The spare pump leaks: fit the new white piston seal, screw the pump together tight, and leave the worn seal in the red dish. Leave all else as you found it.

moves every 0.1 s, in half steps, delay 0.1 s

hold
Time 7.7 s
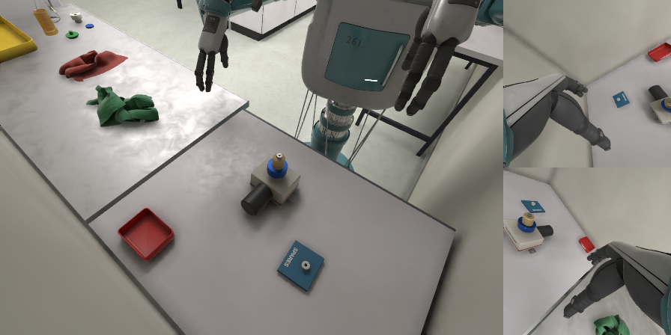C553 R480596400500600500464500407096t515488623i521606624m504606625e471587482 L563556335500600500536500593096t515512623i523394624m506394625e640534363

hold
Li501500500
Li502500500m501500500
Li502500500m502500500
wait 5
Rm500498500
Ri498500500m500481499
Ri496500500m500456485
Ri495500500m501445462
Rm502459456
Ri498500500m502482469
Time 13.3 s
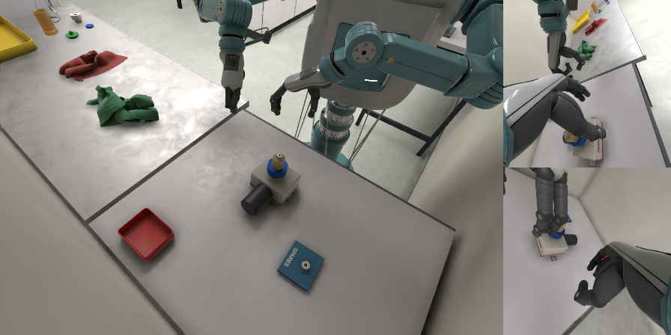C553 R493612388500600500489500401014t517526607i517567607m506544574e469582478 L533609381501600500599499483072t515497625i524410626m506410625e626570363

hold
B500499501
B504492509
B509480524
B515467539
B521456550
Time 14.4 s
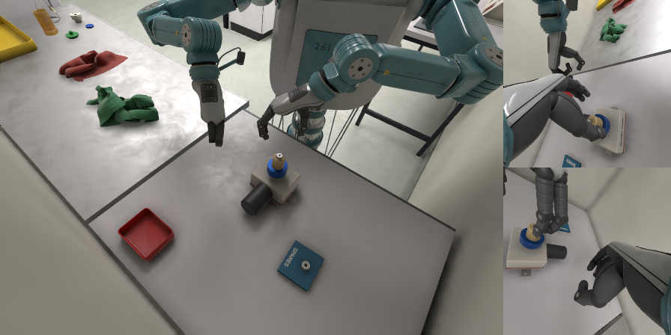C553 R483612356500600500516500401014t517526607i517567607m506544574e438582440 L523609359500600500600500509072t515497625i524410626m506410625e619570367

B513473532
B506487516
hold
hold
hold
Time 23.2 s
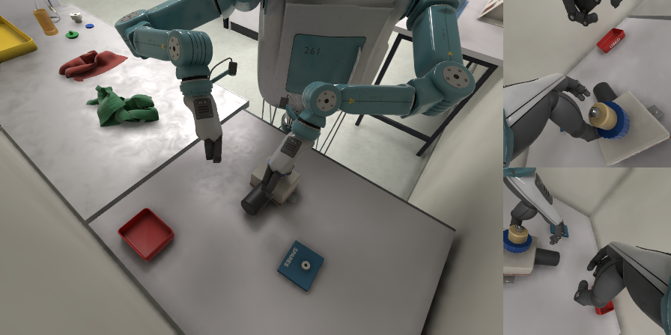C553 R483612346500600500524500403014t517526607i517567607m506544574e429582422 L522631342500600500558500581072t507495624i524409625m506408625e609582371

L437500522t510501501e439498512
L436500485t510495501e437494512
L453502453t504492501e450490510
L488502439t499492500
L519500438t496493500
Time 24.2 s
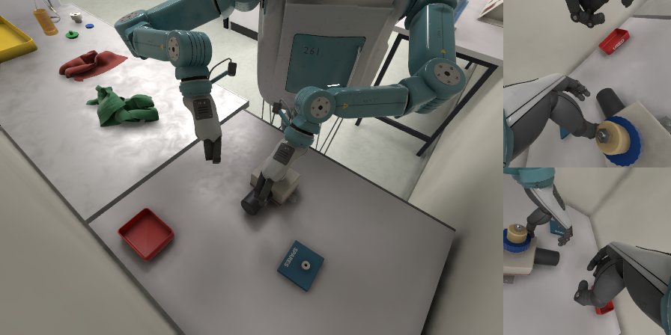C553 R482613346500600500524500403014t517526607i517567607m506544574e429582422 L519631337500600500558499582068t512491624i524409625m506408625e605582371

L492502570t504498500i500503500m500503500e504504501
L493500556t507489501i500508500m500508500
L502496535t507500501i500512500m500512500
L509482520i500511500m500512500
L506470513t502490500i499503500m500503499
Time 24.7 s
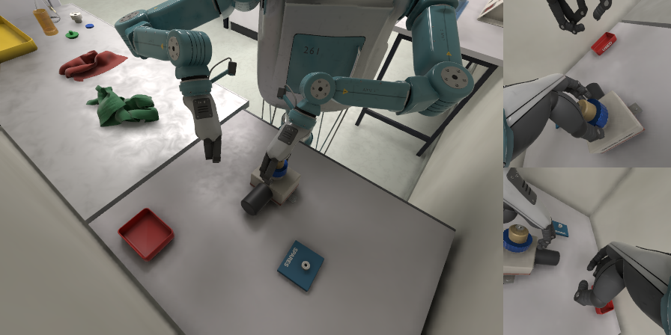C553 R482612346500600500524500403014t517526607i517567607m506544574e429582422 L521631350500600500558500581064t514495625i524416625m506415625e609583371

L503462507t502471497i499507499m500506498
L502464502t500501499i500502500m501502500
L502478500t499506500
L500492500t499506500m500500501
Lt500494500i500502500m500501500
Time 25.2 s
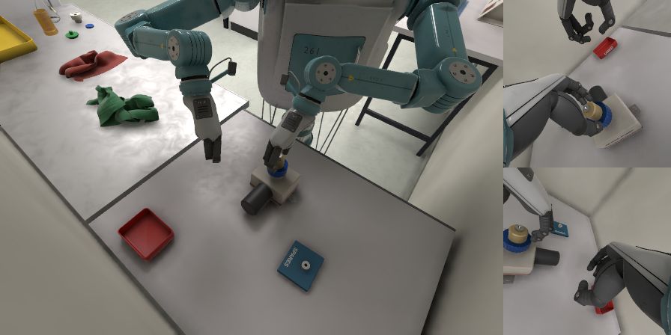C553 R482612346500600500524500403014t517526607i517567607m506544574e429582422 L522623352500600500559500581051t515490624i524424625m507423625e610580370

Lt501479497i499509498m499508498
Lt500497500i500502500m500502500
Lt500497500i500501500m500503500
Lt500494500i500502500m500502500
Lt502478495i499510498m500509497
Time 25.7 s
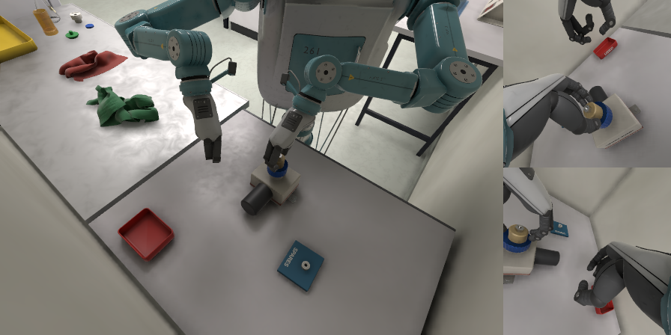C553 R482612346500600500524500403014t517526607i517567607m506544574e429582422 L522623352500600500559500581038t515480624i523428625m506427625e610580370

Lt500501500i500499500m500499500
Lt499506501i501497501m500497501
Lt499507501i501496501m500496502
Lt500503501i500499501m500499501
hold
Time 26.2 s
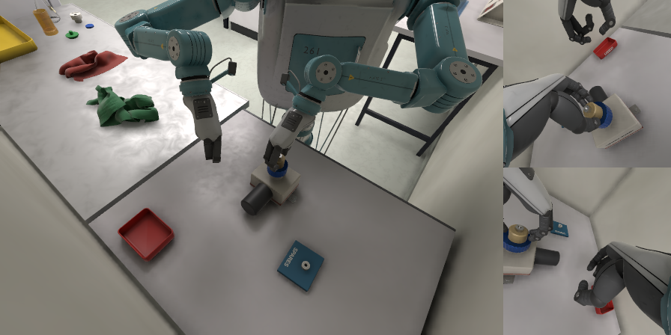C553 R482612346500600500524500403014t517526607i517567607m506544574e429582422 L522623352500600500559499581036t515479624i524428625m506428625e610580370

Lt500499500
hold
Lt500494500i500506500m500505500
Lt500495500
Lt500495500i500507499m500505500
Lt500501500m500505500
Lt500501500i500502500m500505500
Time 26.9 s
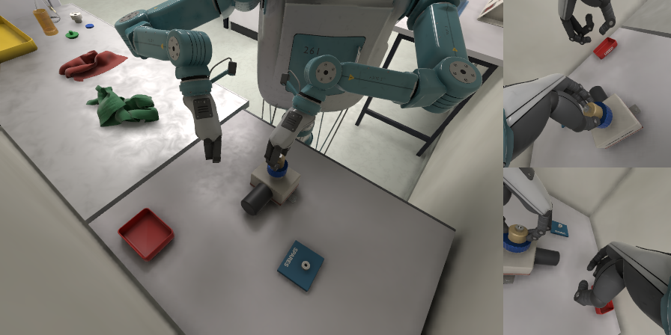C553 R482612346500600500524500403014t517526607i517567607m506544574e429582422 L522623352500600500559500581027t515475625i524433626m506433625e610580370

Lt500496499i500502499m500501499
Lt501490498i500503499m500501499
Lt501489498i500504499
L500492500t501491498m500502499
L500480500m500503499
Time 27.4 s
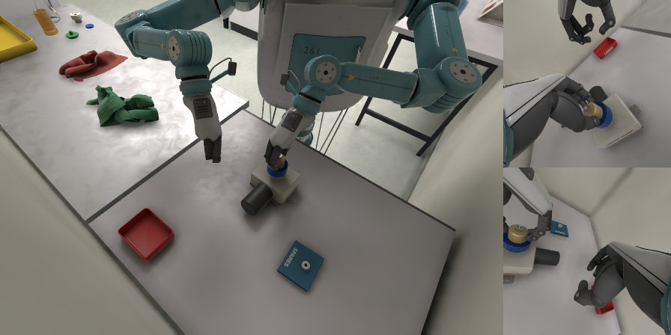C553 R482612346500600500524500403014t517526607i517567607m506544574e429582422 L522623352500600500559499581026t515474624i524434625m506433625e610580370

R512500502 L500464500i499505499
R532502505 L500448500
R559506508 L520448501e515468492
R583508510 L554462505t501491498i499506498m500504498e550478492
R603508514 L586482505t501490498m500505498e582492496
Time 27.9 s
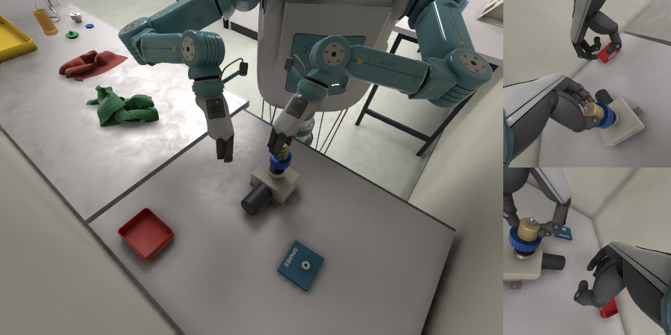C553 R491613347500600500524500403014t517526607i517567607m506544574e431585419 L525613352500600500559500581026t515474624i524434626m506433625e611575369

R611510515 L605494506e601502503
R607514514 L612500507e609504513
R599518515500498500500 L614502509i499506499e612504523
R577524511 L610500509e610500531
R546532506 L606500508e605498538
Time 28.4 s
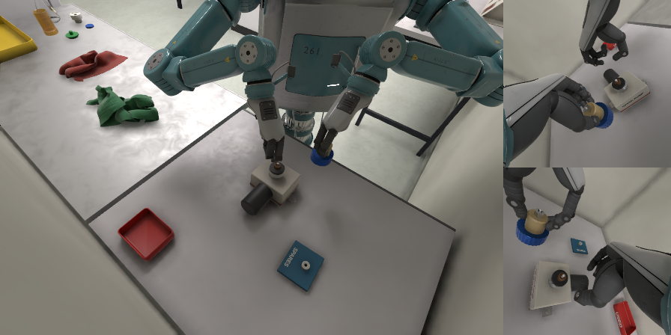C553 R518617351500600500524500403014t517526607i518567607m506544574e448597402 L552611354500600500559500581025t515474624i524434625m507434625e637574371

R518530503 L588502507e587496537
R504516503 L564500505
L538500502
R498500500 L516500501
hold
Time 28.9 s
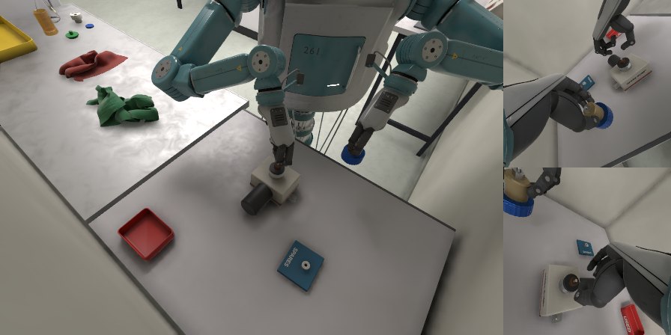C553 R522621352500600500524500403014t517526607i518567607m506544574e452601401 L570612356500600500559500581025t515474624i524434626m507434625e657574379

hold
hold
hold
R500522500
R500542500
